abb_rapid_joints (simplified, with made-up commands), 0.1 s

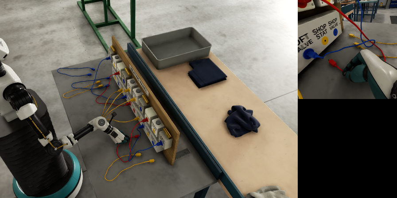R joints 2 32 92 -16 -68 122, 475 -532 14, 64 -9 -76, -14 -99 0, 0, tips 17 43 124, 16 52 126, 7 44 71, -10 40 63, -21 39 57. Torso joints 369. Base. Camera -165 -1383 1506, 48 50 -72, 75 -66 4
MoveAbsJ [2.2,31.7,92.4,-15.7,-67.6,122.1], v10, fine, tool0;
g_MoveTo 0.0;
Set_thumb [16.5,42.7,124.4];
Set_index [16.4,52.1,125.6];
Set_middle [6.6,44.0,70.8];
Set_ring [-9.8,40.5,62.7];
Set_little [-20.7,38.8,56.8];
Set_torso [369.4];
Set_base [0.0,0.0,0.0];

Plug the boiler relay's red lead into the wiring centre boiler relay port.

MoveAbsJ [2.0,31.7,92.6,-15.7,-67.8,122.2], v10, fine, tool0;
Set_thumb [15.5,49.6,121.9];
Set_index [17.4,44.2,123.1];
Set_middle [6.6,44.0,68.6];
Set_ring [-9.9,40.5,60.5];
Set_little [-20.4,39.0,54.7];
Set_base [-0.1,0.0,0.0];
